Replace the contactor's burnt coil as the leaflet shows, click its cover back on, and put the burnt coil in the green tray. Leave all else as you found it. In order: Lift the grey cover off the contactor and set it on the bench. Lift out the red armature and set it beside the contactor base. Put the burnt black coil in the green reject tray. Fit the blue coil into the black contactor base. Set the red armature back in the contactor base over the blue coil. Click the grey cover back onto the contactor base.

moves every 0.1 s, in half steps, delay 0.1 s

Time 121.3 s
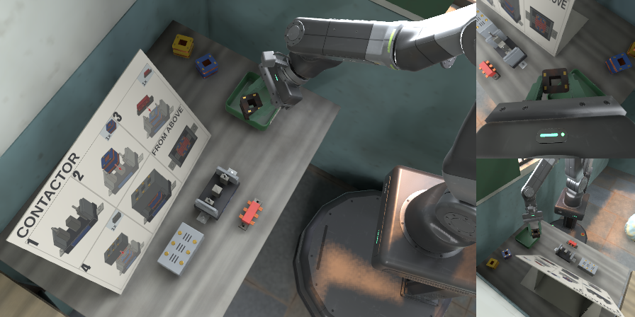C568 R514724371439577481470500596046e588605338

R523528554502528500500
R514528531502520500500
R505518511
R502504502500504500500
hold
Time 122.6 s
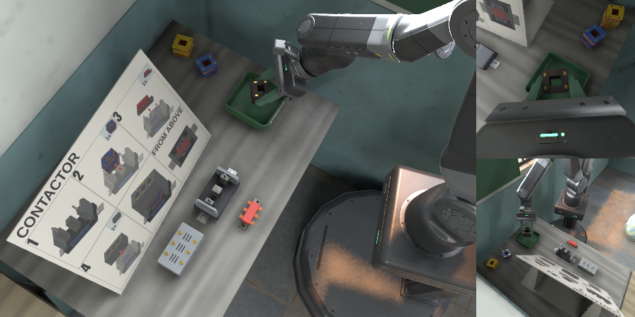C568 R518731383437577495492500600046e587607344

R494512503
R488530503
R490544503
R498544500
R502534500
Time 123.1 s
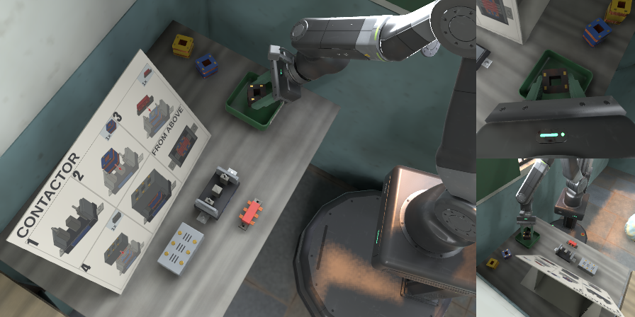C568 R516739384437577495492500600046e582612349

R502520498
R502508498
hold
hold
R502498498500500500518
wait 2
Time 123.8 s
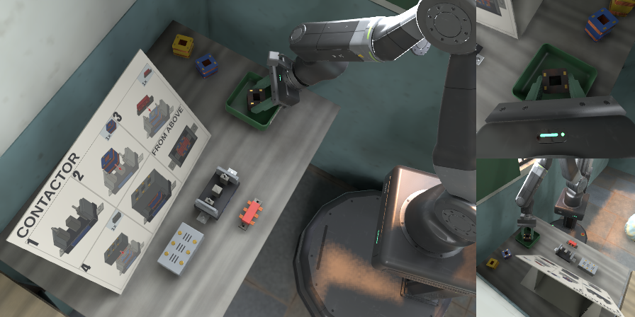C568 R517743384437577495492500600046e580614351

hold
hold
hold
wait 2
R500476498
R500456498
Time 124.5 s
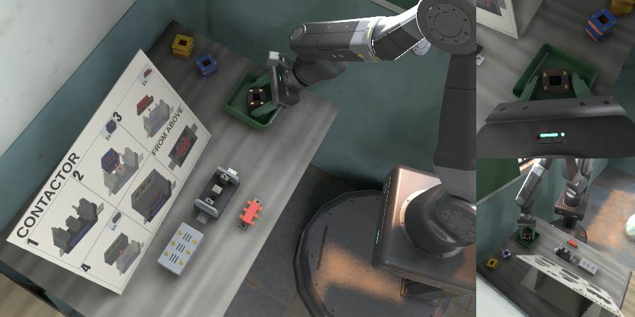C568 R517742384437577495492500600064e581613350

R498452498502506504500
R492462499503512508500
R476470501506520513500
R460476503508528515500
R452482506508534515500
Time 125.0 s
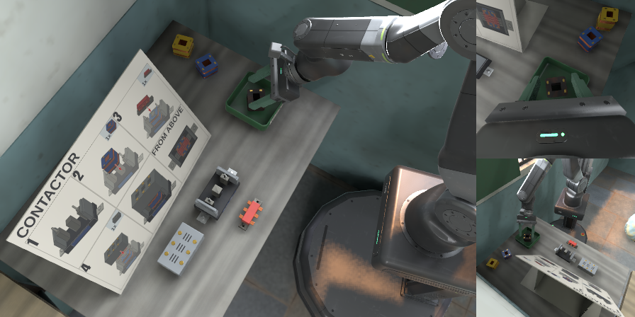C568 R513732384432573505504497600064e584608344

R451484512508536513500
R452488518507536511500
R452490522505538507500
R455494528503540506500
R459494529502538504500e474514503
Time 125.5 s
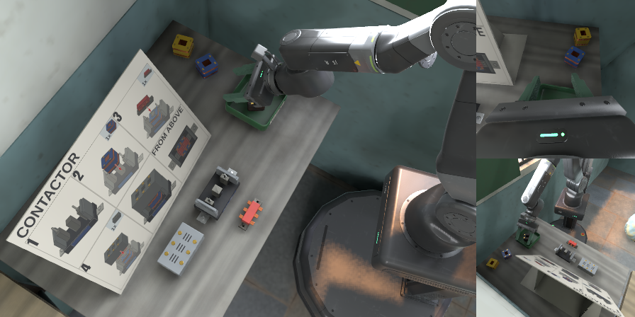C568 R499729389431565532537493593064e578610341

R469498530500534502500e479512513
R475500529496530500500e481514510
R478500531494530499500
R480502533492534497500
R482506536490536497500
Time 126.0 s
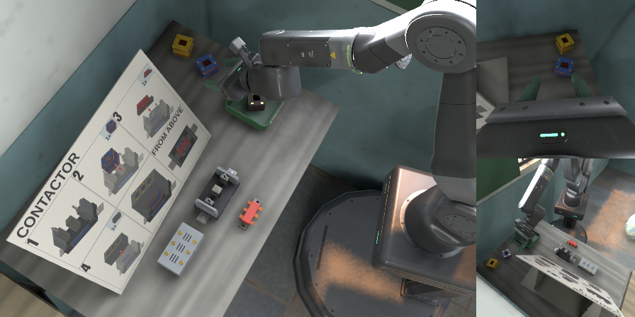C568 R492730397443566549561494579064e574613344

R485510538488534498500
R488512534487530496500
R493512523489522495500
R498508512492514497500
R500504504
